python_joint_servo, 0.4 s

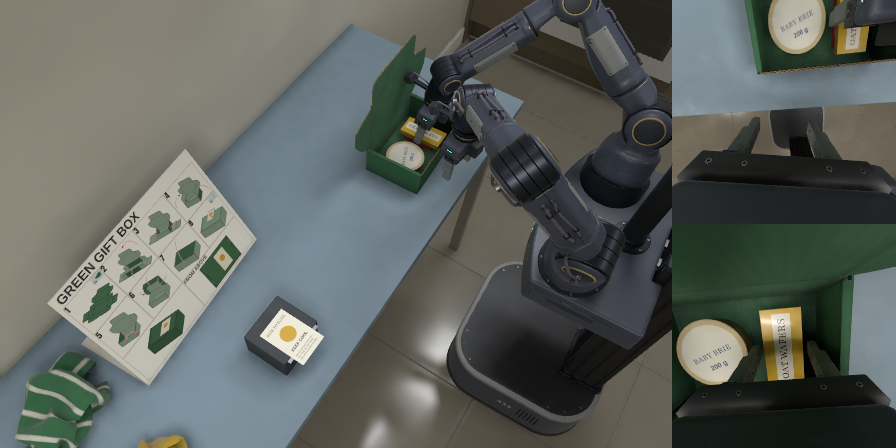R joints -8 53 15 86 -45 51 48, 548 -61 36, 14 -1 -99, 0 -100 1, 66. L joints 4 31 37 108 -39 63 43, 401 81 137, 1 -1 -100, -19 -98 1, 67. Torso joints 517. Base. Camera 181 983 1284, 28 -45 -85, -85 -53 0
right.servo_j([-0.144, 0.918, 0.253, 1.495, -0.792, 0.882, 0.836])
right.gripper.move(0.066)
left.servo_j([0.061, 0.534, 0.640, 1.892, -0.687, 1.106, 0.752])
left.gripper.move(0.067)
torso.move(0.517)
base.move(0.000, 0.000, 0.000)

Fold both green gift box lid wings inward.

right.servo_j([-0.125, 0.771, 0.331, 1.459, -0.703, 1.032, 0.664])
right.gripper.move(0.061)
left.servo_j([0.291, 0.532, 0.767, 1.690, -0.634, 1.161, 0.064])
left.gripper.move(0.051)
